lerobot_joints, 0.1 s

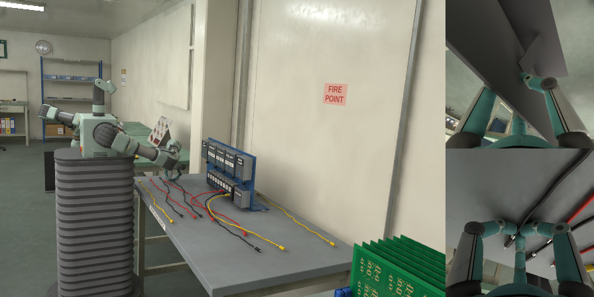R joints 65 -4 -73 75 100 -114 -73, 478 127 -1, -1 12 -99, -100 -6 0, 7, tips 0 -14 132, 8 5 131, -9 6 132. L joints 78 147 -106 112 -122 68 -136, -65 678 51, -2 25 -97, 3 -97 -25, 0, tips 0 7 146, 5 -6 146, -4 -6 145. Torso joints 373. Base. Camera -179 -2113 650, 40 90 -18, 91 -40 6
{"right_j1.pos": 64.8, "right_j2.pos": -4.1, "right_j3.pos": -73.1, "right_j4.pos": 75.0, "right_j5.pos": 100.4, "right_j6.pos": -113.9, "right_j7.pos": -72.9, "right_grip.pos": 5, "right_thumb_x.pos": 0.0, "right_thumb_y.pos": -14.1, "right_thumb_z.pos": 131.7, "right_index_x.pos": 8.0, "right_index_y.pos": 4.6, "right_index_z.pos": 130.9, "right_middle_x.pos": -8.9, "right_middle_y.pos": 6.3, "right_middle_z.pos": 132.4, "left_j1.pos": 78.2, "left_j2.pos": 147.0, "left_j3.pos": -106.4, "left_j4.pos": 112.1, "left_j5.pos": -122.5, "left_j6.pos": 67.9, "left_j7.pos": -136.0, "left_grip.pos": 0, "left_thumb_x.pos": 0.0, "left_thumb_y.pos": 6.8, "left_thumb_z.pos": 146.5, "left_index_x.pos": 4.7, "left_index_y.pos": -6.1, "left_index_z.pos": 146.3, "left_middle_x.pos": -4.3, "left_middle_y.pos": -6.3, "left_middle_z.pos": 145.2, "t1.pos": 373.0, "forward.pos": 0.0, "left.pos": 0.0, "turn_left.pos": 0.0}

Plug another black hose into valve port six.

{"right_j1.pos": 64.3, "right_j2.pos": -4.0, "right_j3.pos": -73.0, "right_j4.pos": 74.8, "right_j5.pos": 100.0, "right_j6.pos": -113.5, "right_j7.pos": -73.4, "right_grip.pos": 0, "right_thumb_x.pos": 0.0, "right_thumb_y.pos": -7.0, "right_thumb_z.pos": 128.2, "right_index_x.pos": 0.4, "right_index_y.pos": 0.2, "right_index_z.pos": 125.9, "right_middle_x.pos": 0.1, "right_middle_y.pos": -0.3, "right_middle_z.pos": 125.4, "left_j1.pos": 77.8, "left_j2.pos": 147.2, "left_j3.pos": -105.9, "left_j4.pos": 112.6, "left_j5.pos": -122.4, "left_j6.pos": 68.1, "left_j7.pos": -135.9, "left_grip.pos": 40, "left_thumb_x.pos": 0.0, "left_thumb_y.pos": -30.7, "left_thumb_z.pos": 114.1, "left_index_x.pos": -35.4, "left_index_y.pos": 20.8, "left_index_z.pos": 97.1, "left_middle_x.pos": 33.6, "left_middle_y.pos": 19.7, "left_middle_z.pos": 99.0, "t1.pos": 373.0, "forward.pos": 0.0, "left.pos": 0.0, "turn_left.pos": 0.0}
